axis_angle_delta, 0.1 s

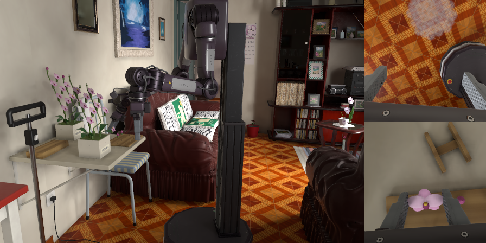R 573 -270 89, 48 -14 -87, -28 -96 0, 47. L 342 439 253, 0 0 -100, 0 -100 0, 110. Base. Camera 246 1493 542, -6 -97 -23, -100 6 0

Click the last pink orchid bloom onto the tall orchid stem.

right position: 1.5 0.3 4.8; rotation: -0.37 0.93 0.01 0.1; gripper: 4.1
left position: 0.0 0.0 0.0
